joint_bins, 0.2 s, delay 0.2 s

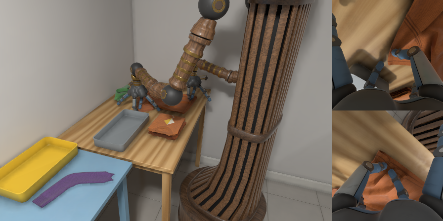R joints -2 -12 -4 114 -1 -101 -94, 436 -197 821, 0 0 -100, -16 99 0, 11, tips 0 -15 179, 146 0 157, 0 15 179, -146 0 158. L joints 50 19 -70 91 18 -97 135, 605 193 819, 1 0 -100, 40 -92 1, 39, tips 0 29 179, 146 0 157, 0 -30 179, -146 0 157. Torso joints 529. Base. Camera -452 1206 1580, 55 -69 -47, -77 -63 2

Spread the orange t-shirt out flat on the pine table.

129 128 130 128 128 128 125 21 128 128 128 128 128 128 128 128 128 128 128 128 128 128 128 128 128 128 128 54 128 128 127 128 128 128 128 128 128 128 128 128 128 128 128 128
